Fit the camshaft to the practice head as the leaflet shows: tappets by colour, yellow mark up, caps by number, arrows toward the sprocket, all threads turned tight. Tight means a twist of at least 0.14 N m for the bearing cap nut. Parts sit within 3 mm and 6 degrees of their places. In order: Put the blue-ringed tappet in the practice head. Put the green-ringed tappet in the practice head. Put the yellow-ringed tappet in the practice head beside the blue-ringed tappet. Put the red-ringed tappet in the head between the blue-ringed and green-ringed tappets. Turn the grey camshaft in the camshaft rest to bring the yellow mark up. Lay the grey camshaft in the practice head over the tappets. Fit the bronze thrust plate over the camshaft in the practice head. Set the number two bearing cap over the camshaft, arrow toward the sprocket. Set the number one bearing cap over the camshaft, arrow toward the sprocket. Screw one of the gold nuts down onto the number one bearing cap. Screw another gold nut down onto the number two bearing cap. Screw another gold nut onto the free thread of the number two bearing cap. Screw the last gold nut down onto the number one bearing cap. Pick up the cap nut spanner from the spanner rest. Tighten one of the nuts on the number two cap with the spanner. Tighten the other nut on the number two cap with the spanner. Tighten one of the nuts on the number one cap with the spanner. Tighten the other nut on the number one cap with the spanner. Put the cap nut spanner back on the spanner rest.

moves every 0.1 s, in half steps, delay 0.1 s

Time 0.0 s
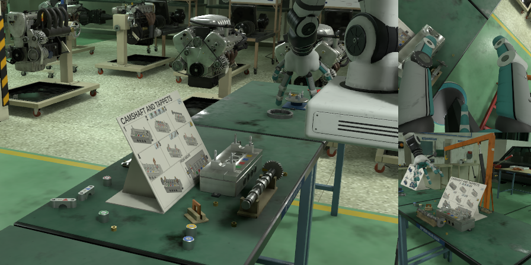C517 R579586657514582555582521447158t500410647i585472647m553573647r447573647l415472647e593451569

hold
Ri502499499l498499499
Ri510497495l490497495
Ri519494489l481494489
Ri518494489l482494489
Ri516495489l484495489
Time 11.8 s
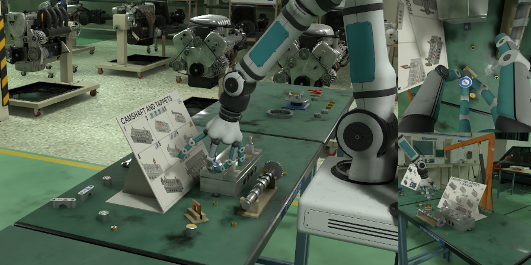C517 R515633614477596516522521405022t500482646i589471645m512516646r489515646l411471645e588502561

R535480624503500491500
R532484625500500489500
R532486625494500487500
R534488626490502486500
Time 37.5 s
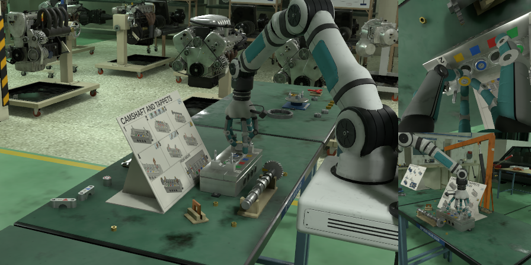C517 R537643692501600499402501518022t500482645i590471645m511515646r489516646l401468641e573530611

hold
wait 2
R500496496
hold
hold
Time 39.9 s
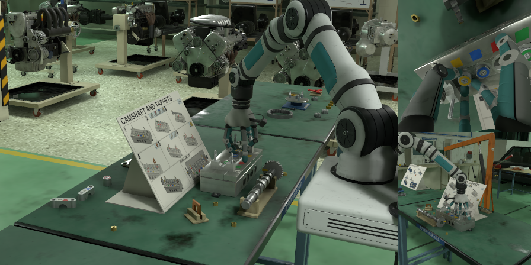C517 R537650691500600500401500517026t500479646i590471645m512517647r488518647l401468640e572532613

R501494498t500495499i502500499m503504499r497504499l499500500
R501488498t500491500i511496494m505507500r495507500l493498495
R501472498t500493501i516495491m504506500l494498496
R499452497i515495490m503503501r498503501l493498495
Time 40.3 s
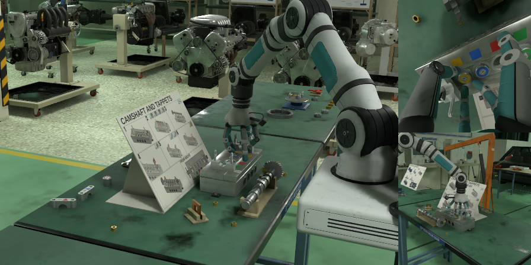C517 R537648691500600500401501517038t500473645i596469642m515522646r484522646l398467638e572531612

R490432488503500503500i512496491l495498496
R476416474507498509500i508498493
R455412454512496513500i506498495l495498496
R438418437517494517500l496499496
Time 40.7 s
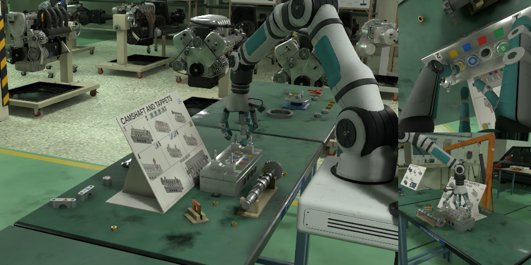C517 R533633687496600504401496516042t500471646i611464631m517523647r483524647l392465634e574524606

R425424425519492518500i503499497l496499496
R422426424518492520500
R422428424516492519500
R423430425516492519500
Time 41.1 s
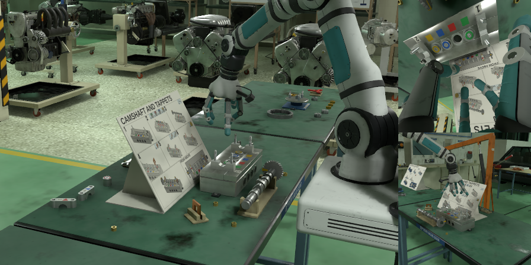C517 R516617672482597517402481509042t500471646i611464630m517523647r483523647l388464630e577512588

R422432424515492518500
R420432423512492515500
R420434423508492514500
R420438423504492512500
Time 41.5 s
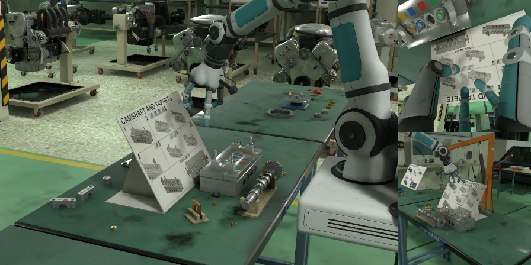C517 R498603656470592525405469501042t500471646i611464631m517523647r483523647l388463629e581506573

R418442423500490511500
R414446421499490508500
R412452420496490505500
R410458420495490502500
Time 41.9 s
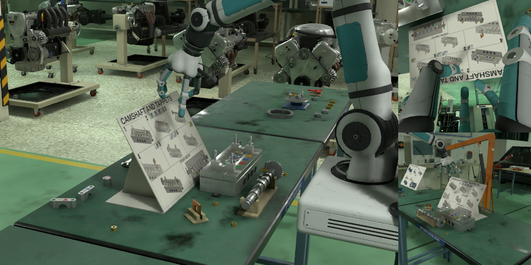C517 R480591639463590524407463495042t500471646i611464631m517523647r483523647l388463629e581504566

R411464418496490500500
R409470417494490498500
R409472417494490498500
R409476417494490498500
